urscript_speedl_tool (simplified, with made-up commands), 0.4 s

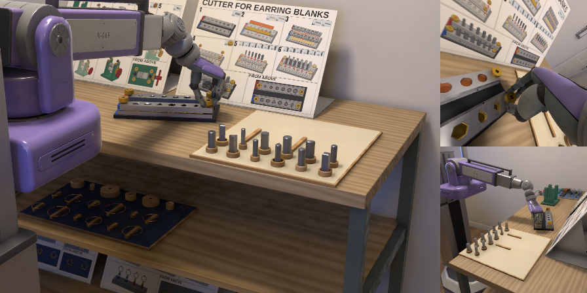R -23 573 1772, 1 100 1, 90 -2 43, 16, tips 12 32 121, 24 65 123, 5 61 122, -8 28 65, -17 31 57. Base. Camera 626, 0 37 93, 100 -1 0

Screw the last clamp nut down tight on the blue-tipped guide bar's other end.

speedl(in_tool([0.002, 0.001, 0.000, -0.01, -0.06, 1.98]), a=5)
rq_move(253)
set_thumb([0.004, 0.000, -0.001])
set_index([0.000, 0.000, 0.000])
set_middle([0.000, -0.003, -0.002])
set_ring([0.000, 0.002, -0.001])
set_little([0.000, 0.000, 0.000])
set_base([0.000, 0.000, 0.000])
